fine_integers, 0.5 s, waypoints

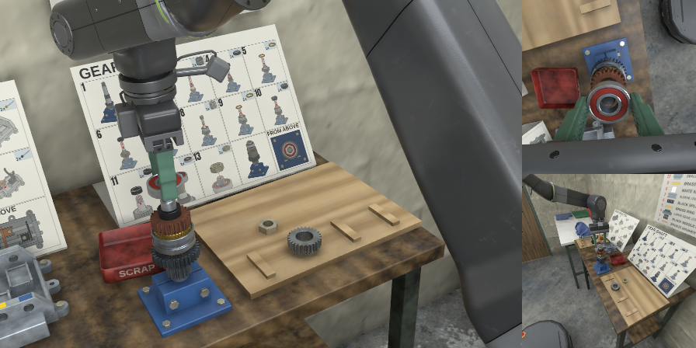R 677 87 216, 0 0 -100, -98 19 0, 49. Camera 4 316 614, 76 -42 -50, -52 -85 -6
67658,8681,21568,-19933,24245,-38,4893

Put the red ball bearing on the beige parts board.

69768,1679,23012,-19932,24259,-21,3907
